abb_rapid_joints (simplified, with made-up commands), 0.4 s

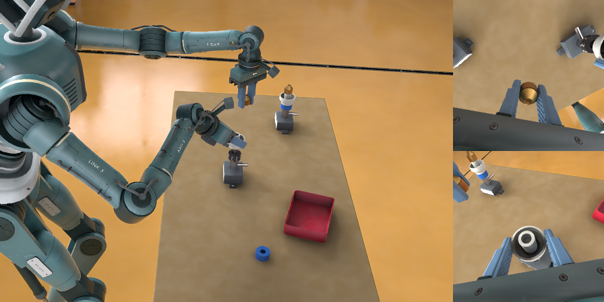R joints 51 23 -56 101 29 -66 -146, 580 -19 957, 68 36 -63, 47 -88 0, 50. L joints 81 3 -49 37 -129 105 149, 631 122 996, 0 0 -100, -83 -55 0, 26. Torso joints 402. Base. Camera 259 -1529 1997, 16 80 -57, 99 -15 6
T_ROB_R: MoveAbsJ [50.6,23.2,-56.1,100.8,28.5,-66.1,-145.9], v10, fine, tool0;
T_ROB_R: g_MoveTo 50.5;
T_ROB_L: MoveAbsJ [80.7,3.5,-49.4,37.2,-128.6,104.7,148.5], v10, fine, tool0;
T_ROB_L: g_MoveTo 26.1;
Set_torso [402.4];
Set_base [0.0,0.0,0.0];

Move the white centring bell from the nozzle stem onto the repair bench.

T_ROB_R: MoveAbsJ [50.3,24.5,-55.0,110.0,28.0,-73.7,-142.5], v150, fine, tool0;
T_ROB_R: g_MoveTo 46.6;
T_ROB_L: g_MoveTo 0.1;
Set_base [-0.2,0.1,0.0];
